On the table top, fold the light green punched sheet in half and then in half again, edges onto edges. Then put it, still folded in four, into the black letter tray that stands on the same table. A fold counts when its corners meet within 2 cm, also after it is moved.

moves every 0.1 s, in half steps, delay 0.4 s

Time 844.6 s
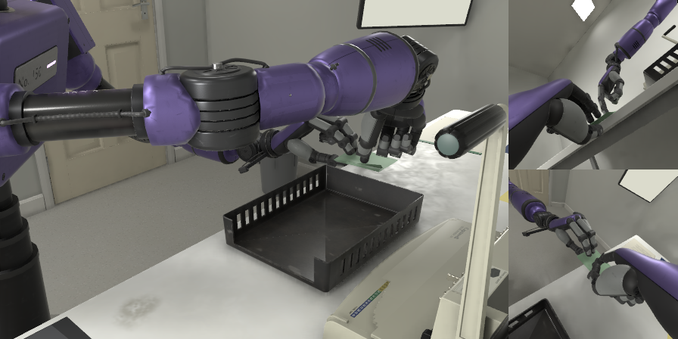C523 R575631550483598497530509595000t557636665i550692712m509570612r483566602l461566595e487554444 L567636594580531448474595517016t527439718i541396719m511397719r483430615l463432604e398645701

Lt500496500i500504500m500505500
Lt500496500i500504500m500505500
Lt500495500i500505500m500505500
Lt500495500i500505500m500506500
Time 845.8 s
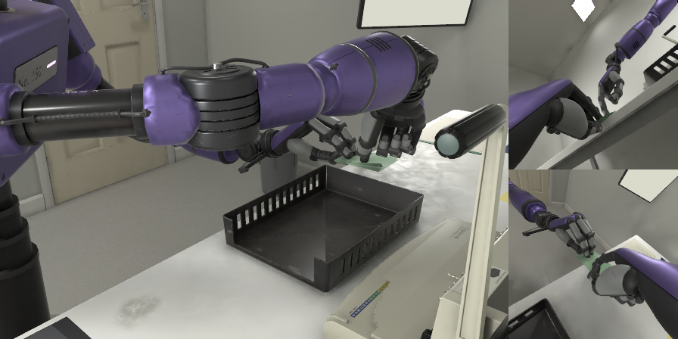C523 R574631550483598497530509595000t557636665i550693712m509570612r483566602l461566595e487554444 L567636594580531448474595517000t526432719i542408720m512409721r483430615l463432604e398644701

Lr500499495l501499496
R496496498 Lr499499495l500499496
R501466494 Lr499499495l500499496
R507428489 Lr499499495l500499496
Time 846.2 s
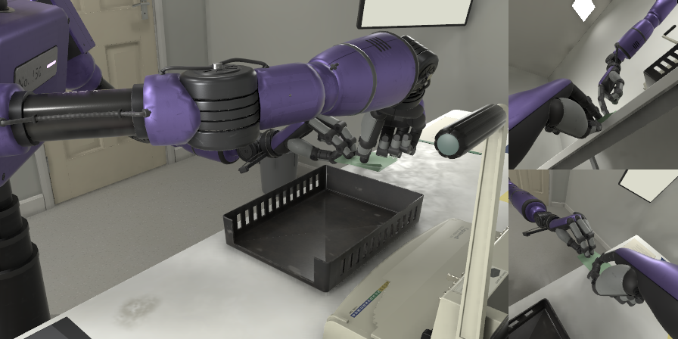C523 R574631550483598497530509595000t557636665i551692712m509570612r483566602l461566595e487554444 L567636594580531449474595517000t526430719i542408720m511408721r483429608l463430598e398645701

R503408485499506498500e496464531 Ll500499496
R494414482499512496500e494460489 Lm499509496r500498497l500499497
R482430476501516492500e495464448
R472442471503518490500 Lr499497499
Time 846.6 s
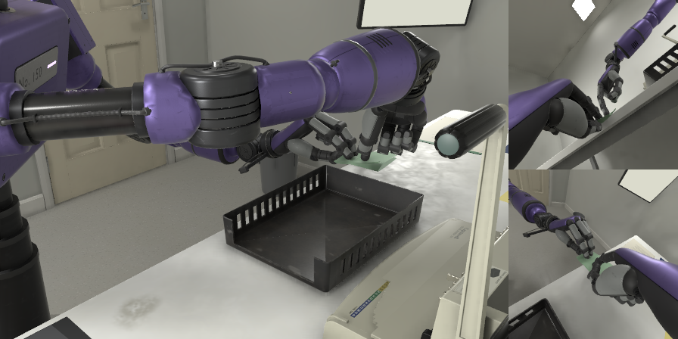C523 R575627549482598496530509595000t557636665i550692712m509570612r483566602l461566595e487553444 L567636594580531449474595517000t526430719i542408720m511408721r483428602l462428592e398645701

R465444469504520492500 Lr499497499
R458444462504520492500i500501500 L496494498
R449444454504522492500 L496490498
R440444445504524492500e465450416 L492472493
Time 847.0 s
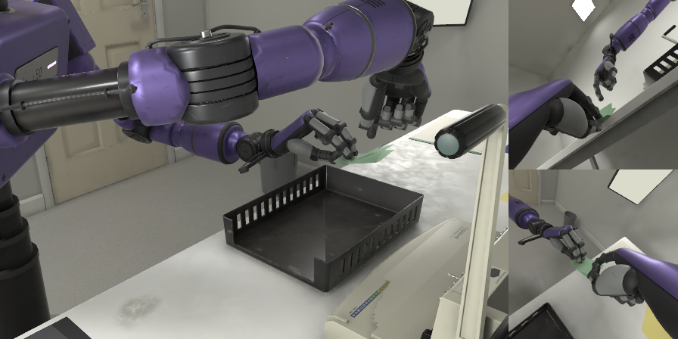C523 R574611545487599497540508592000t557636665i550692712m509570612r483566602l461566595e485541435 L567636594580531448474595517000t526430719i542409720m511408721r483427598l462427589e398645701

R435446439503526490500 L488440484
R434454438502524493500 L482416476
R441464434500518497500 L478414469502502499500
R454472434498514501500e473488455 L476426463500508500500
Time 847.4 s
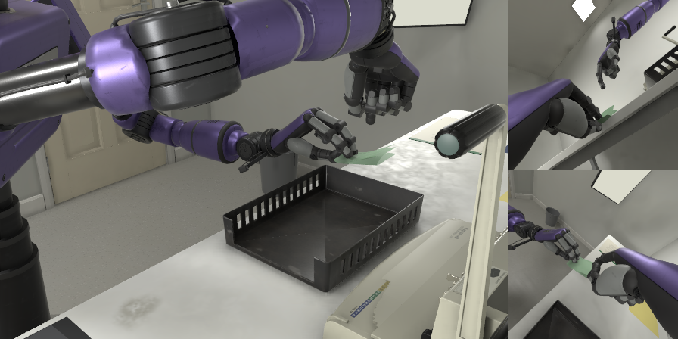C523 R565599536496600502556501583000t557636665i550693712m509570612r483566602l461566595e479529411 L567634593580531448474595517000t526430719i542409720m511408721r482425598l461427589e398645701

R463474440496510505500e479492466 L477440457500516500500e549444530
R463474440496508505500e481496469 L475446451500524500500e566408552
R462474438496508505500e479500466 L472450441501528502500e575394551
R463476435497510502500e476502466 L469454431502530503500e579394537
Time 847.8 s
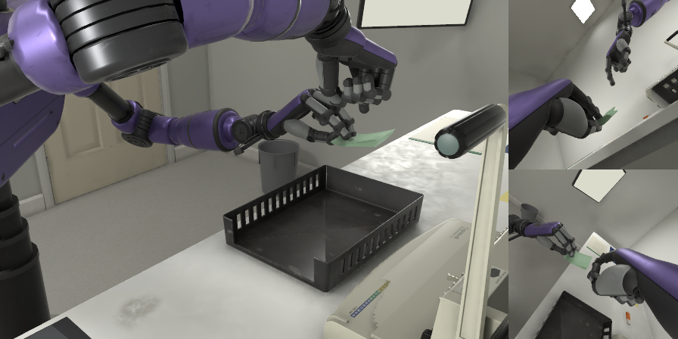C523 R552590522505600505570492571000t557636665i550693712m509570612r483566602l461566595e465515389 L563618587579532447474595518000t526430719i542409720m511408721r482424598l461427589e398648698

R460474432497510502500e472502461 L467456422502530503500e583402522
R455474429498510504500e468504459 L468462416505530504500e585408508
R455476426497510502500e465506459 L470470412505532504500e586416494
R455478423497512502500e464506460 L470478409504532505500e586426481
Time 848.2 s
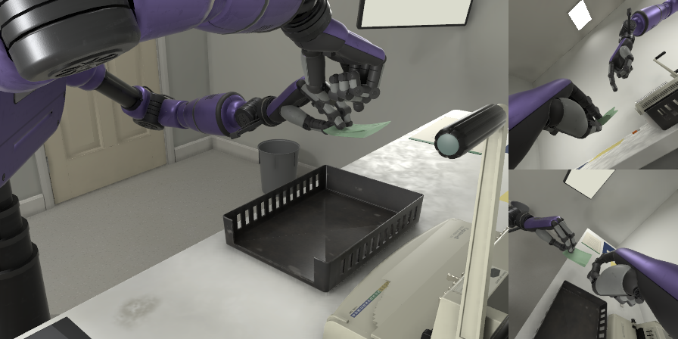C523 R544584509506600506576491564000t557636665i550693712m509570612r483566602l461566595e455510375 L558607574568533435476594523000t526430719i542409720m511408721r482424598l461427589e407635705

R453480423498512504500e462510458 L473488410506530505500e585434469
R454480422496510505500e461512459 L475492406511528504500e584438458
R453480420495510504500e459514461 L478494400514526505500e588434450
R452484418495512504500e459520461 L480498396514524505500
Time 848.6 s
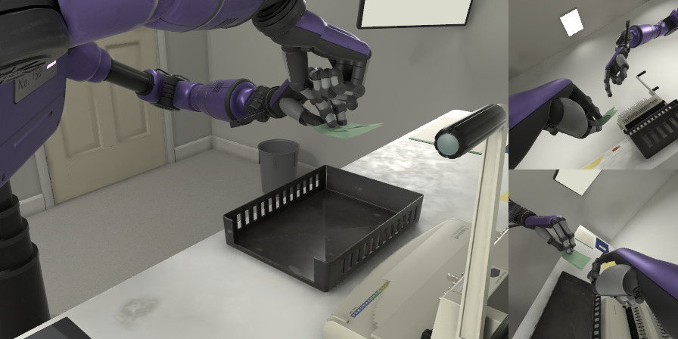C523 R535579493509599506581489557000t557636665i550693712m509570612r483566602l461566595e443510361 L550599554552536422481593531000t526430719i542409720m511408721r482424598l461427589e422618707

R451486417497512502500e457526460 L485500395514522505500
R452486416498510504500e453524463 L487498396515522503500
R451488414496510505500 L488496400515522503500
R450490412495512504500 L492498405515522503500
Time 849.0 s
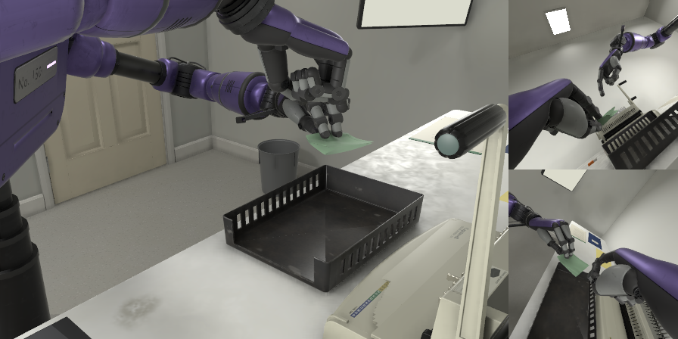C523 R524575476511599507586487549000t557636665i550693712m509570612r483566602l461566595e428512347 L545599532533543416486590540000t526430719i542409720m511408721r482424598l461427589e439605700

R448494411495512504500 L495504418515522503500
R447494409498512504500 L497506431517522502500
R446496408496510505500e443544469 L499518450520514502500
R449498408495510504500 L499534463521504501500
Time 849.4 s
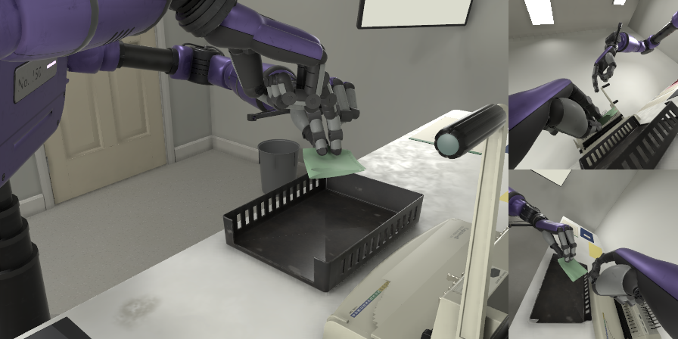C523 R514573457513599507591486540000t557636665i550693712m509570612r483566602l461566595e412521334 L542600509516551416492586551000t526430719i542409720m511408721r482424598l461427589e457589686

R467496442 L499548476522496498500
R488498479495502506500 L499556486522494498500
L499554496517496499500
L500548503514498499500
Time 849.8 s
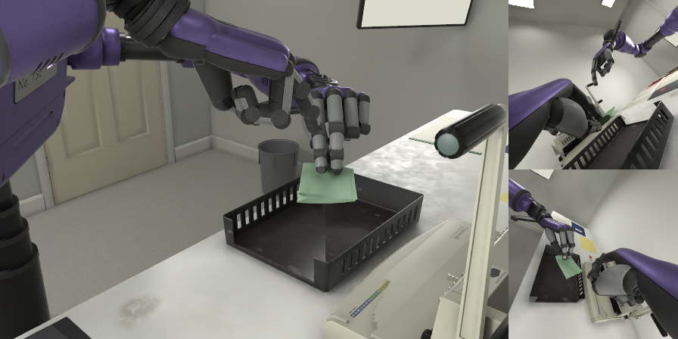C523 R504572439515599507593484532000t557636665i550693712m509570612r483566602l461566595e394535323 L541603496502560420498580560000t526430719i542409720m511408721r482424598l461427589e470574668

L496538505513500497500
L496532505512500499500
L498520504509498498500
L498506501504498499500
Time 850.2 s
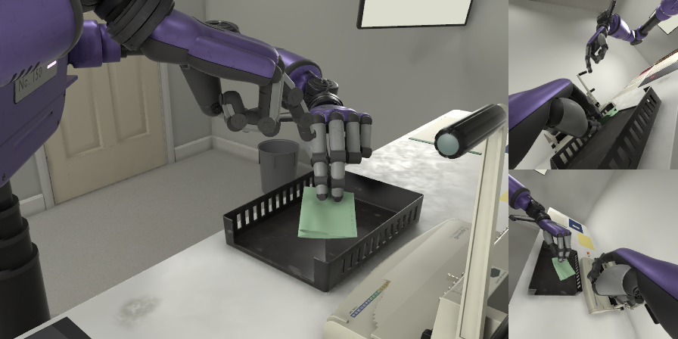C523 R500572432514599506594485529000t557636665i550693712m509570612r483566602l461566595e388540321 L541616492502571430497570571000t526430719i542409720m511408721r482424598l461427589e473566662

hold
hold
hold
hold
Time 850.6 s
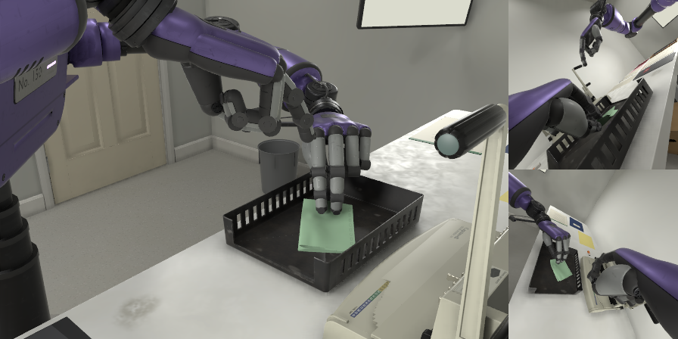C523 R500572432513599505595486529000t557636665i550693712m509570612r483566602l461566595e389539321 L541624494503576435497565576000t526430719i542409720m511408721r482424598l461427589e473564661

hold
L497498500
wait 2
R510534523500498503500
R524572544498496504500 Lt502478493i497510497m499513494r500500501l501500501
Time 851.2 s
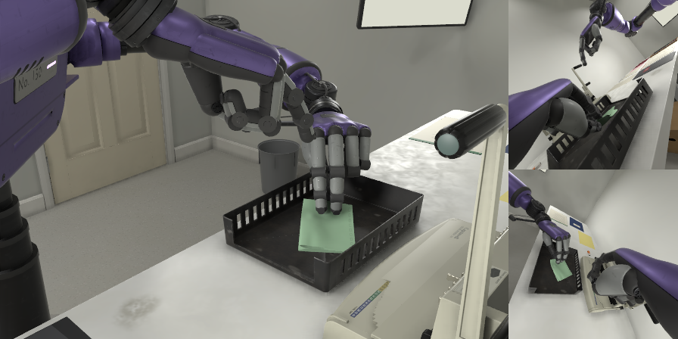C523 R500572432513599505595487529000t557636665i550693712m509570612r483566602l461566595e389539321 L541624494503577436497564576000t526430719i542409720m511408721r482424598l461427589e473563661

R532592554496494505500e570472524 Lt503471489i497513495m498516492
R529588554498494504500e567472524 L498500501t503470489i497514495r499500500
R524582550501494502500 Lr500500499
R526582546501494502500 Li496513495
R525580539501494502500
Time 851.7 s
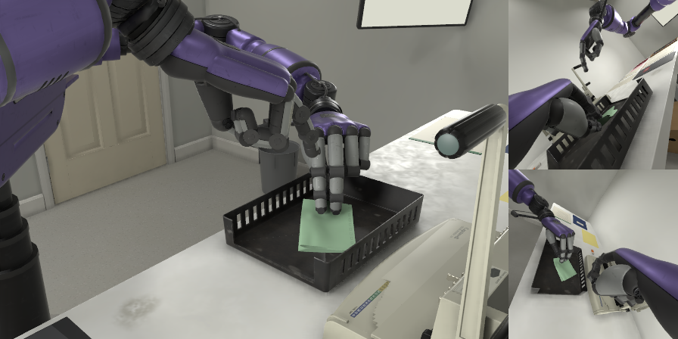C523 R504583438509600503594490532000t557636665i550693712m509570612r483566602l461566595e394537323 L541624494503577436497564577000t526429719i541409720m512408721r482425599l461427589e473562661

R523572536501494502500e561500526
R516564528501494502500e550498522
R513560520500494500500
R510556513500494500500
